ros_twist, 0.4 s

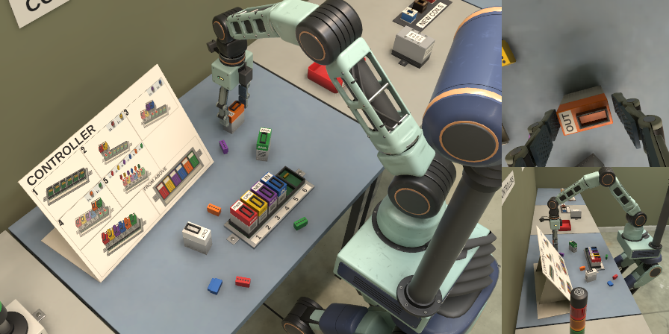R 574 -43 62, 0 -1 -100, 8 -100 1, 71. Base. Camera -149 742 1167, 40 -47 -79, -76 -65 0

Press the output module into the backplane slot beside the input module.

twist: {linear: {x: 0.001, y: 0.000, z: -0.009}, angular: {x: 0.00, y: 0.01, z: 0.00}}
gripper: {position: 0.048}
cmd_vel: {linear: {x: 0.000, y: 0.000}, angular: {z: 0.000}}
